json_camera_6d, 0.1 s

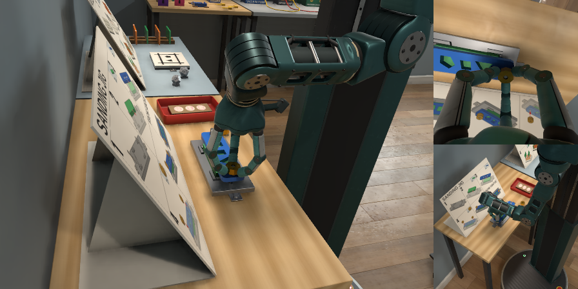R 31 42 675, -10 86 51, -6 51 -86, 23, tips 0 -20 151, 17 10 151, -16 9 151. Base. Camera 432, 9 -86 -51
{"arm": {"position": [0.031, 0.042, 0.675], "rotation": [0.994, 0.112, -0.001, -0.058, 0.505, -0.861], "gripper": 0.023, "thumb": [0.000, -0.020, 0.151], "index": [0.017, 0.010, 0.151], "middle": [-0.016, 0.009, 0.151]}, "base": [0.000, 0.000, 0.000]}

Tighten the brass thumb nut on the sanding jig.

{"arm": {"position": [0.033, 0.043, 0.674], "rotation": [0.995, 0.097, 0.010, -0.040, 0.503, -0.864], "gripper": 0.024, "thumb": [0.000, -0.021, 0.150], "index": [0.019, 0.011, 0.150], "middle": [-0.017, 0.009, 0.150]}, "base": [0.000, 0.000, 0.000]}
